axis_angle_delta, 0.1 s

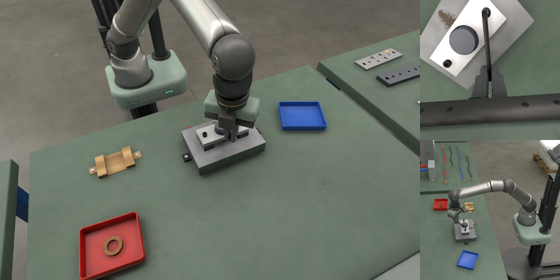R 634 160 967, -3 2 -100, 68 73 0, 5. Camera 990 -28 1443, -59 22 -77, 39 92 -4

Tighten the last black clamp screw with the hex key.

position: 0.0 -0.1 0.1; rotation: -0.57 -0.04 0.82 0.4; gripper: 1.7
